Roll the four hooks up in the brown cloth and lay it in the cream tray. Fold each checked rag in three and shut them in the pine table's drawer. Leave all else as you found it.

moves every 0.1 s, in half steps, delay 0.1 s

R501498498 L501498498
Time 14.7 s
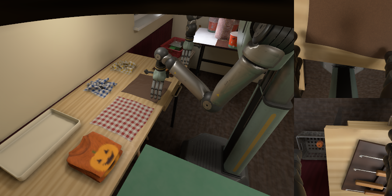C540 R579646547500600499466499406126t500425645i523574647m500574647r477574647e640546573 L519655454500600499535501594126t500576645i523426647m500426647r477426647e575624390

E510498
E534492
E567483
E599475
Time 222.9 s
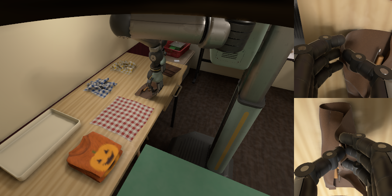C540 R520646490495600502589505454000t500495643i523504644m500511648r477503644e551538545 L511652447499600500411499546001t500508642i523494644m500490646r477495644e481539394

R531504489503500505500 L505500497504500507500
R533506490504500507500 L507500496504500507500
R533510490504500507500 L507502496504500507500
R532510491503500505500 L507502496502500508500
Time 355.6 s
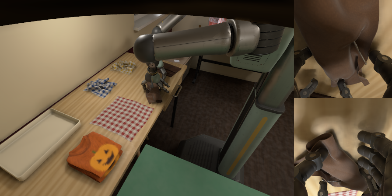C540 R520659491510594466593479469045t500468645i523530647m500530647r477531647e571549539 L509662466504598521401501514082t500549645i523399631m500449647r477398629e501557385

L496498498500504500500t500495500m500505500
Lt500501500m500505500
L502498499500502500500t500501500m500505500
Lt500500499
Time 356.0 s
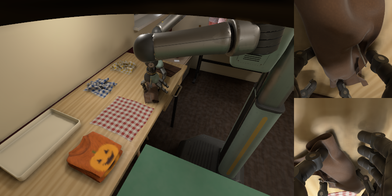C540 R520659491510594466593479469045t500468645i523530647m500530647r477531647e571549539 L508662465505598521401501517074t500546645i523399631m500455647r477398629e501557385

Lt500498500m500503500
Lt500499500i500499499m500504500
Lt500495500i500501501m500510499r500504504
Lt500495500i500505504m500510499r500506505
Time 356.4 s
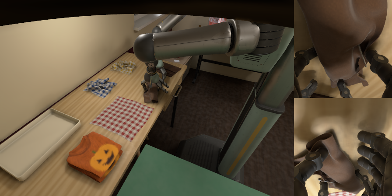C540 R520659491510594466593479469045t500468645i523530647m500530647r477531647e571549539 L508662465505598521401501517068t500545645i523399631m500459646r477398629e501557385

Lt500494500i500506505m500510500
Lt500495500i500506504m500506500r500506505
Lt500496500i500504503r500506505
Lt500496500i500501501
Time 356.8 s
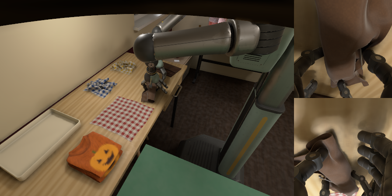C540 R520659491510594466593479469045t500468645i523530647m500530647r477531647e571549539 L508662465505598521401501517055t500540645i523406636m500467646r477404635e501557385

Li500502501r500500499
Li500499499r500496497
Li500497497r500494495
Li500496497m500501500
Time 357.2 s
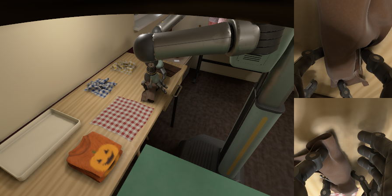C540 R520659491510594466593479469045t500468645i523530647m500530647r477531647e571549539 L508662465505598521401501517053t500538645i523407637m500467646r477406637e501557385

Li500496497r500495496
Li500497498r500495496
Li500498498
Li500498499r500497497
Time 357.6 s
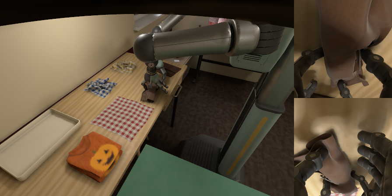C540 R520659491510594466593479469045t500468645i523530647m500530647r477531647e571549539 L508662465505598521401501517053t500537645i523402633m500467646r477401633e501557385

hold
hold
Li500499499
hold
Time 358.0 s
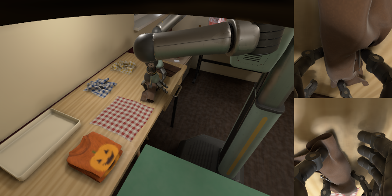C540 R520659491510594466593479469045t500468645i523530647m500530647r477531647e571549539 L508662465505598521401501517053t500537645i523400632m500467646r477403634e501557385

Lr500496496
Rt500497500
hold
hold
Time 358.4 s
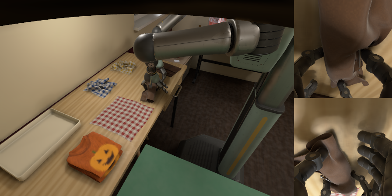C540 R520659491510594466593479469045t500468645i523530647m500530647r477531647e571549539 L508662465505598521401501517053t500537645i523400631m500467646r477403634e501557385

Lr500495496
hold
hold
hold
hold
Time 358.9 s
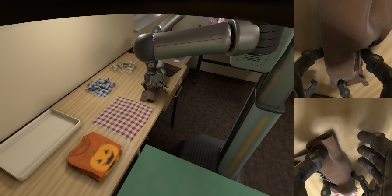C540 R520659491510594466593479469045t500468645i523530647m500530647r477531647e571549539 L508662465505598521401501517053t500537645i523400631m500467646r477400631e501557385

Rt500498501
hold
hold
hold
